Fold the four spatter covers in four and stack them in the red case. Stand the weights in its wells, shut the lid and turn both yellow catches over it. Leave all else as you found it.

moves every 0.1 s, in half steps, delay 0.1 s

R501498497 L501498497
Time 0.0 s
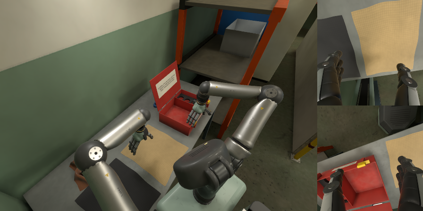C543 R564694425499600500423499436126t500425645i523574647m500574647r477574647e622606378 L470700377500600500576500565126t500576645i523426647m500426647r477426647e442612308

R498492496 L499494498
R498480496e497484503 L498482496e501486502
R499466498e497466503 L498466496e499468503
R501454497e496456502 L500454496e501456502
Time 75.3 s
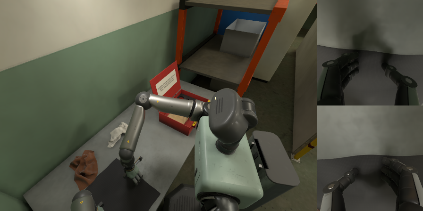C543 R454748345501600499582499443053t500463645i523534646m500534646r477534646e479629398 L417748289501600499418501558053t500536645i523465646m500466646r477466646e459635244

Rt500505500i500495500m500495500r500495500 Lt500495500m500505500
R503506501t500505500i500495500m500495500r500495500 Li500504500m500505500r500505500
Ri500496500m500495500r500495500 Lt500495500i500504500m500505500r500505500
Rt500505500i500496500m500495500r500495500 Li500504500m500505500r500505500
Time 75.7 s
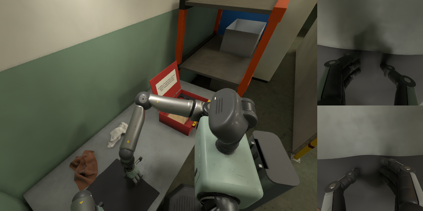C543 R454748345501600499582499443044t500467645i523529646m500529646r477529646e479629398 L417748289501600499418501558045t500533645i523470646m500470646r477471646e459635243

Ri500496500m500495500r500495500 Lt500496500i500504500m500505500r500505500
R503504503t500504500i500496500m500495500r500496500 Lt500496500i500504500m500505500r500505500
Rt500504500i500496500m500495500r500496500 Lt500496500i500504500m500505500r500505500
R503506501t500504500i500496500m500495500r500496500 Lt500496500i500504500m500504500r500505500
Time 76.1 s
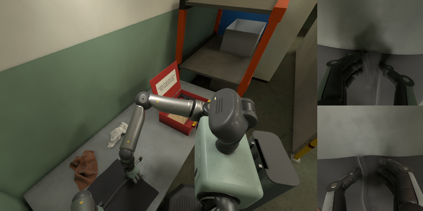C543 R454748345501600500582499443035t500470645i523524646m500523646r477524646e479629398 L417748289501600499418501558036t500529645i523474646m500476646r477477646e459635243

Rt500504500i500496500m500496500r500496500 Lt500496500i500504500m500504500r500504500
Rt500504500i500496500m500496500r500496500 Lt500496500i500504500m500504500r500505500
Rt500504500m500496500r500496500 Lt500496500m500504500
Rt500504500i500496500m500496500r500496500 Lt500496500i500504500m500504500r500505500
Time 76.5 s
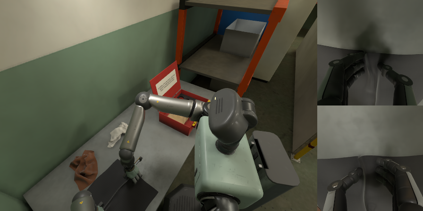C543 R454748345500600500582499443028t500474644i523520646m500519646r477519646e479629398 L417748289501600499418501558028t500526644i523478646m500480646r477482646e459635243

Ri500497501m500496501r500496501 Lt500496500m500504500r500505500
Rt500504501i500497501m500496501r500496501 Lt500496500i500503500m500504500
R503504503i500496500m500496500r500496500 Lt500496501i500503501m500504501r500505501
Rt500504500i500496500m500495500r500495500 Li500503501m500504501
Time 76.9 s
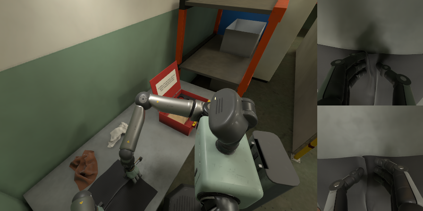C543 R454748345501600499582499443020t500477645i523516646m500515647r477515647e479629398 L417748289501600499418501558020t500522644i523482646m500484646r477486646e459635243

Rt500505500i500495500m500494500r500495500 Lt500496500i500503500m500504500r500505500
Rt500505500i500496500r500495500 Lt500495500i500504500m500505500r500506500
R504506500i500496500m500495500r500495500 Lt500495500i500505500m500505500r500506500
Rt500504500i500496500m500495500r500495500 Lm500505500r500505500
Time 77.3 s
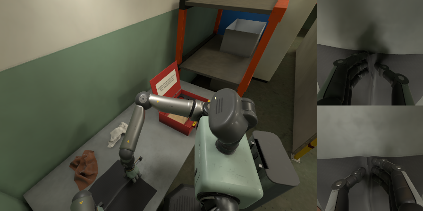C543 R454748345500600499582499443009t500482645i523511646m500509647r477509647e479629398 L417748289501600499418501558011t500517644i523486646m500489647r477492647e459635243

Rt500504500i500496500m500495500r500495500 Lt500496501i500504501m500505500r500506500
Rt500504500i500496500m500495500r500495500 Lt500496500i500504500m500505500r500506500
Rt500504500i500496500m500495500r500495500 Lt500496500i500504500m500505500r500505500
Rt500504500i500496500m500495500r500495500 L503506501t500495500i500505500m500505500
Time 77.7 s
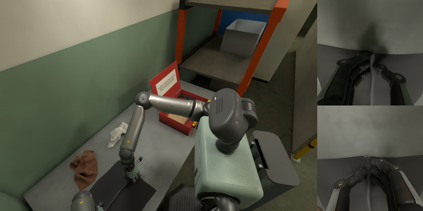C543 R454748345500600499582499443003t500485645i523507646m500505647r477504647e479629398 L417748289501600499418501558003t500514645i523491646m500494647r477498647e459635243

Rt500499500i500496501m500499500 Lt500495500i500504500m500505500
R502506504i500496501 Lt500499500i500504500m500501500
Ri500495500 Lt500500499i500505500
Rt500507498i500499498m500495498r500497498 Lt500500499i500505500
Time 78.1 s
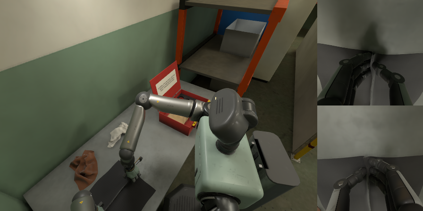C543 R454748345501600499582499443003t500484645i523502647m500504647r477501647e479629398 L417748289501600499418501558002t500514646i523495647m500494647r477499647e459635244

Rt500512495i500498497m500493497r500494497 Lt500498499i500503499m500502499
Rt500516494i500496497m500491496r500492496 Lt500492497m500504498r500504498
Rr500493497 Lt500487495i500504497m500507497r500506497
Lt500483493i500506497m500509496r500508496
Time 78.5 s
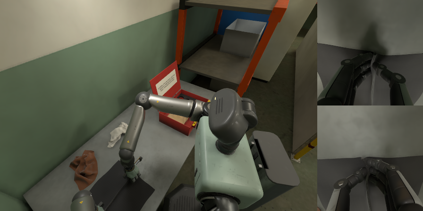C543 R454748345501600499582499443001t500486644i523500645m500504647r477500646e479629398 L417748289501600499418501558002t500514645i523497646m500494647r477500646e459635244

hold
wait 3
L504504498500500500500
R503504503501502502500 L504502498
R503502503 L504502498501500502500
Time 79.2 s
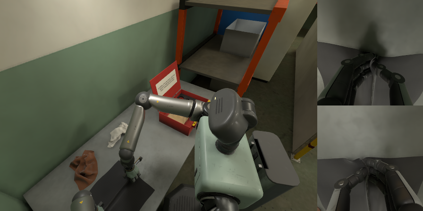C543 R454748345500600499582499443001t500486644i523499644m500505647r477500646e479629398 L417748289501600499418501558001t500512645i523498645m500494647r477502646e459635243

Rt500514494 L504500498
R503502503502500499500
hold
hold
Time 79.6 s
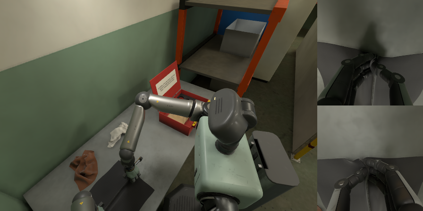C543 R454748345500600500582500442001t500486644i523499644m500505647r477500646e479629398 L417748289500600500419500558001t500512645i523499645m500493647r477502646e459635243

R503490503 L504488498
R503478503 L504476498
R503462503 L503460501
R503450503 L503450501
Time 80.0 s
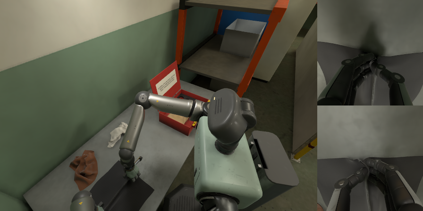C543 R454745345500600500582500442001t500487644i523499644m500505647r477500646e479626399 L417745289500600500419500558001t500511645i523501644m500493647r477502646e459632241

R503444503 L502442499
R505444502 L500440500
R503442501 L500440500
R502440504e511462506 L502438499500498500500
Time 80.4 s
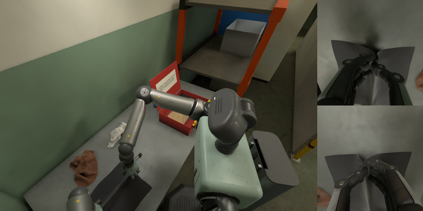C543 R454733345500600500582500442001t500487644i523498644m500505647r477500646e481618401 L417733289500600500419500558001t500511645i523502644m500493647r477502646e461625239

R501440506e513458505 L501438502
R502440506 L500438504500500500500
R501440508 L500440504
R500440511 L500438504
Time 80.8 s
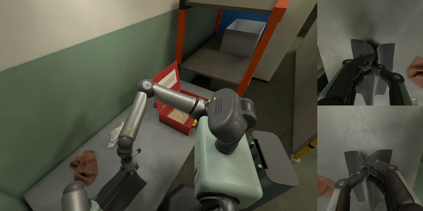C543 R454720345500600500582500442001t500487644i523498644m500505647r477500646e485609403 L417720290500600501418500558001t500511645i523502644m500493647r477502646e463619238

R500444511 L497440508
R499446513 L497444512
R496454526503500501500 L494452522
R493462535503500503500 L493458534502500504500e498478531
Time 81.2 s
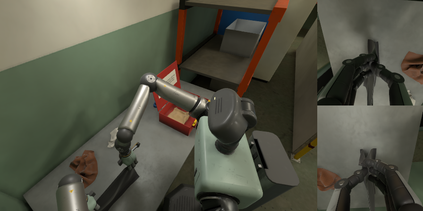C543 R453708348500600500582500442001t500487644i523498644m500505647r477500646e489603406 L416708292500600501418500558001t500511645i523502644m500493647r477502646e464613240

R489470546503500503500 L490468543e496482536
R488474553502500504500 L488472549502500504500
R487478556502502506500 L486476554502498506500
R488480557504502505500e521484524 L484478555504498505500
